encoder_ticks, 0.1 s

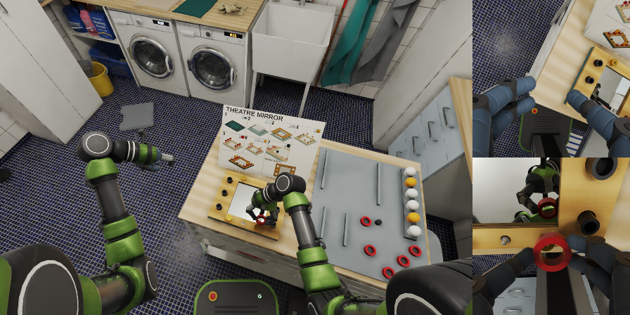R joints -9 -5 96 40 -87 116, 387 -95 87, -23 2 -97, -23 -97 3, 31, tips 0 -24 145, 12 24 146, -12 24 146. L joints 21 5 115 59 -109 94, 510 250 286, 28 -19 -94, 5 -98 21, 32, tips 0 25 146, 12 -24 147, -12 -24 146. Torso joints 815. Base. Head 0 57. Camera 103 1 967, 54 0 -84, 0 -100 0
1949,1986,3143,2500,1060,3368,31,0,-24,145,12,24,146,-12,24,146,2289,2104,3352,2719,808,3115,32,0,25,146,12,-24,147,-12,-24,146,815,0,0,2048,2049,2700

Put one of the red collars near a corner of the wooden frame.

1829,2037,3094,2481,1155,3406,16,0,-17,143,12,18,145,-12,17,144,2289,2104,3352,2720,808,3115,32,0,25,146,12,-24,147,-12,-24,146,815,0,0,2048,2048,2700
